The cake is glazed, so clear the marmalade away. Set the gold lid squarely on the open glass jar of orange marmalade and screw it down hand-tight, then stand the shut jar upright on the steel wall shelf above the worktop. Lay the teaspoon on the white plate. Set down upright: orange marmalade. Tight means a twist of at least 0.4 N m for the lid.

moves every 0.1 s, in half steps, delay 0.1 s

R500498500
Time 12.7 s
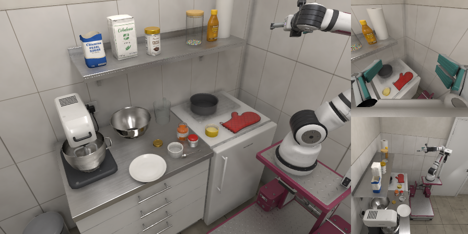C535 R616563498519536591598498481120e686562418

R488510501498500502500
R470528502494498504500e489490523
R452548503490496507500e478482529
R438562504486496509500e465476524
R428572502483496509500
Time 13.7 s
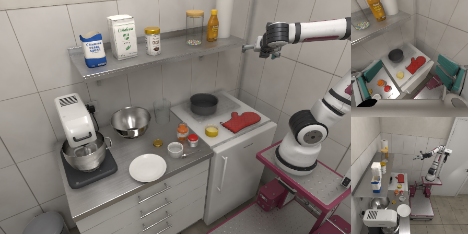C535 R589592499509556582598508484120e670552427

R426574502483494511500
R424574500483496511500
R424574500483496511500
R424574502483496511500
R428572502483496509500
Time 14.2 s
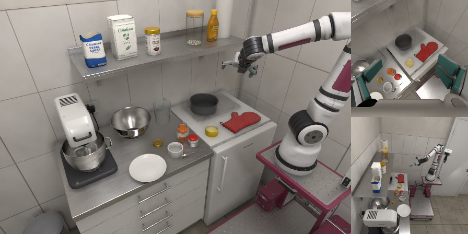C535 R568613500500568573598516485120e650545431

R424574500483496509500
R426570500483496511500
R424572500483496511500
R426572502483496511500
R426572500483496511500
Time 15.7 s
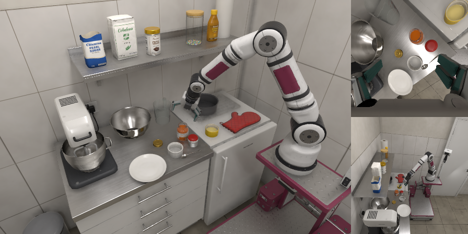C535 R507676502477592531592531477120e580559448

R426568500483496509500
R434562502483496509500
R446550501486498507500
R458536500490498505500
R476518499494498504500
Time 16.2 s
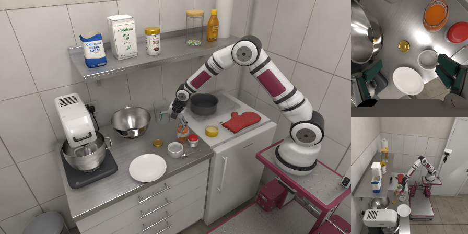C535 R490693502471594517591533474120e567574465

R492506500
hold
hold
hold
hold
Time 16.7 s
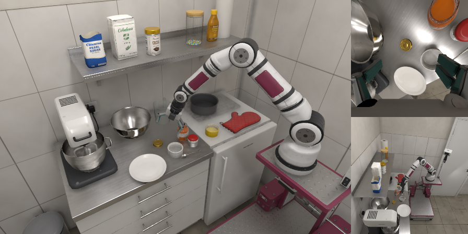C535 R487695503470594516590534474120e565578468

R502496498
R502494498
R502494498
hold
R502496498
hold
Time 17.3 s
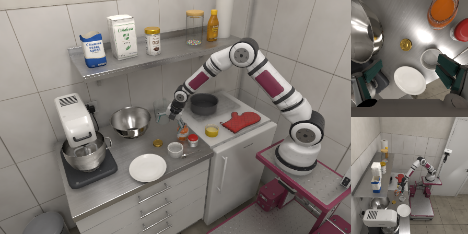C535 R488695502470594516590534474120e565577468

R498498500500500498492
R488508507495500490500
R477522513491500483479
R465534520489500477500
R459540524486500473481
R459548524486500473500
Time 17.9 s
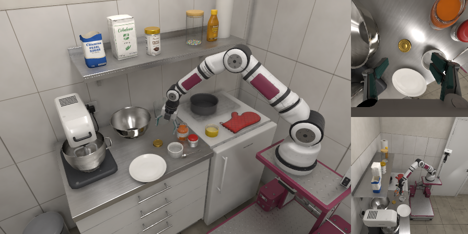C535 R483700505481598510594521472098e559587472

R461556522488500475493
R469566516491500484500
R477576511496500494500
R484566509
R488550505502500500500
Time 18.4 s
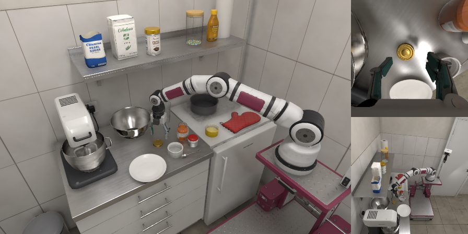C535 R473717511500600499596500471081e546620478

R494526502
R498508500
hold
hold
R498508498
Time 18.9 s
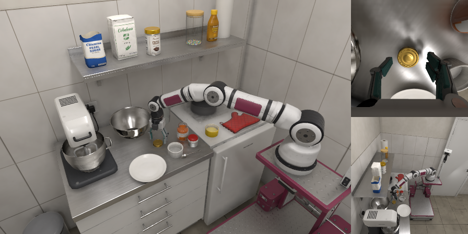C535 R472725512501600500596499471081e545629478

R496518498
R496522498
R498518498
hold
hold
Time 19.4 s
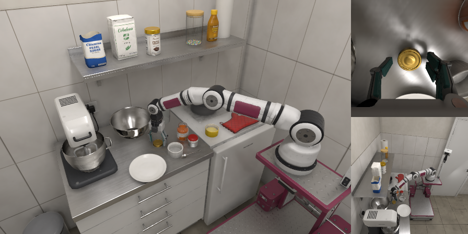C535 R470730512501600500596499471081e544634478

hold
R502498500500500500460
R500498500500500500460
R500496498500500500460
R502496498500500500460
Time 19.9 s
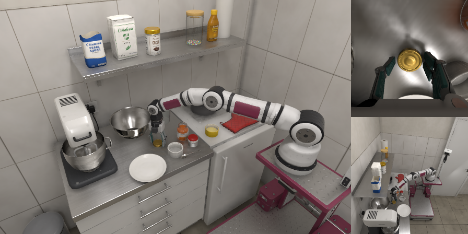C535 R470730512501600500596499471060e544635478

R502496498500500502490
R502496500500500502490
R502496500500500500490
hold
hold
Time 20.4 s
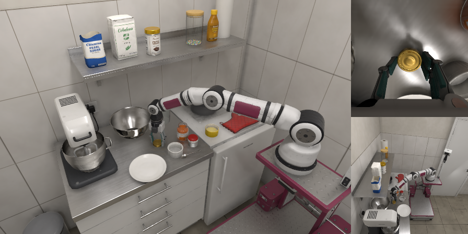C535 R470730512500600500596500471059e544634478

hold
hold
R504474498
R506448498
R508422500
R512410499
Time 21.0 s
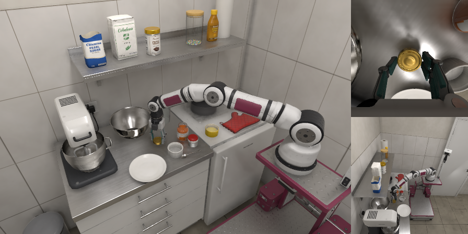C535 R471723512500600500596500471059e544629478

R516402499
R522404499500494500500
R544418501500476500500
R570440506500460498500
R588470505500448498500
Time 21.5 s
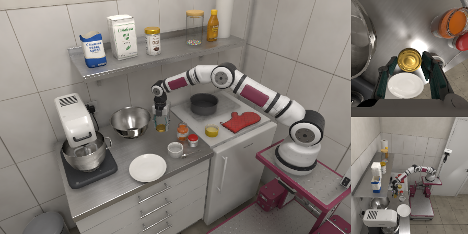C535 R479700512500600501599500483059e551606478

R596492504500440498500
R601504506500438498500
R597506506500438498500
R590504505500442500500
R582504503500448500500
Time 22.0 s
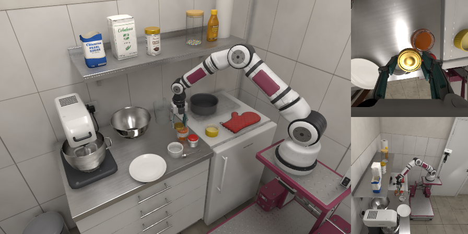C535 R505699514500600501592500539059e568587484

R564502502500458498500
R542500502500472498500
R524500501500486498500
hold
hold
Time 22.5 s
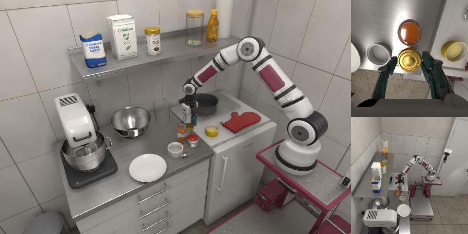C535 R518701514500600500577499563059e578581488

R500496498
R498496502500500502500
R487498521501500514500
R476502541502500528500
R475506548502500534500
R478508541502500532500
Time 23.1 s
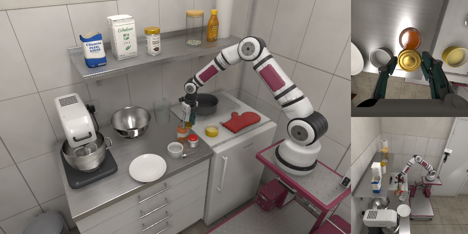C535 R515701519490600501577507563059e581582491

R486508527503500520500
R491508513
R492504508
R493500510
R494498506
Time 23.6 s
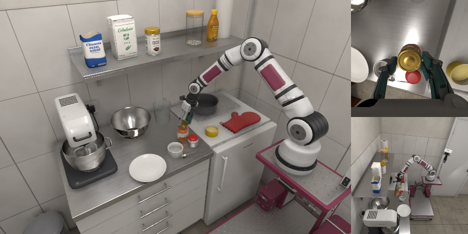C535 R511704526476597503575517564059e585585497

R494498500
R492498494
R490498493500502498500
R492500494499502488500
R494502498499500476500
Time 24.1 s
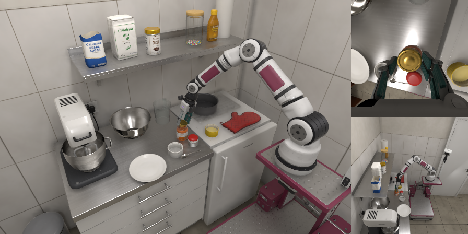C535 R508704526477597502576516563059e583587497

R494504498498498468500
R496504498498500468500
R500502498499500482500
R504500500
R504498500500500500500
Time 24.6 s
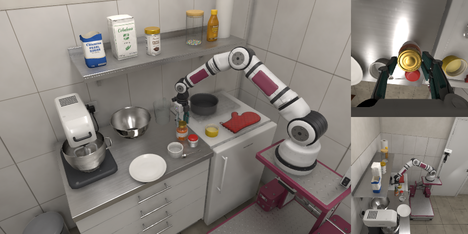C535 R507705526500600500577500563059e572594494

hold
hold
R500506498
R500512498500508500500
R502510498500546500500
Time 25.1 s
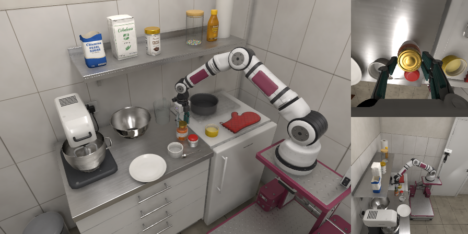C535 R507706526500600500577500563059e572594494

R502508498500588500500
R502508498500608500500
R502508498500610500500
R500508498500610500500
R500508498500612502500
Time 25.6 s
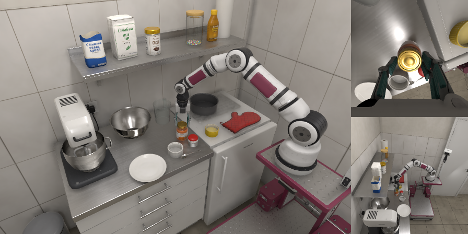C535 R508707526501600500600499493059e567593489

R500508498500612502500
R502508498500612502500
R502508498500610502500
R502508498500612502500
R500508500500612502500
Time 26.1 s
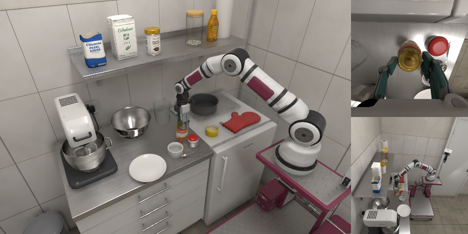C535 R508707526501600500544500410059e561593481

R500508500500610500500
R502508500500612500500
R504508500500612500500
R504508498500610500500
R506508498500612500500
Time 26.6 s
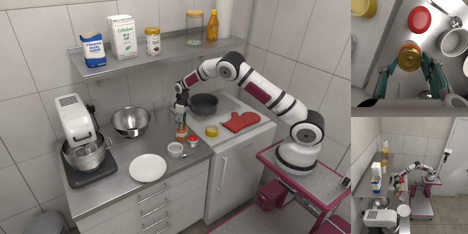C535 R507707526500600500445500416059e555594473

R504508496498612500500
R504508496498612500500
R504508496498614500500
R506508496498604500500
R504508496500564500500
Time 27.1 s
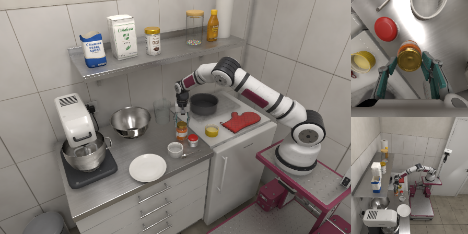C535 R507707527500600500400500507059e549598466

hold
R504508498498504500500
R506508498
R506506496500502500510
R506502496500502500509
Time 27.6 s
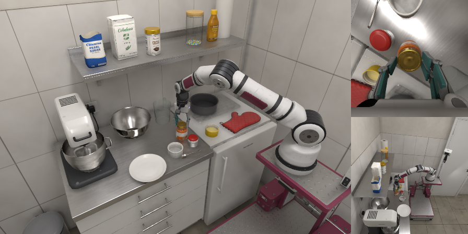C535 R507707527500600500406500534059e548599464

R504494496
R498472500
R496460498500492500487
R498472498500454500500
R500488498500412500484
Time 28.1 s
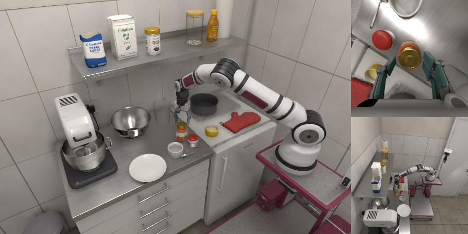C535 R507703526500600500406500533058e549597463

R500496500500394500500
R500496500500392500500
R502496500500392500500
R502496498500390500500
R502498498500390500500
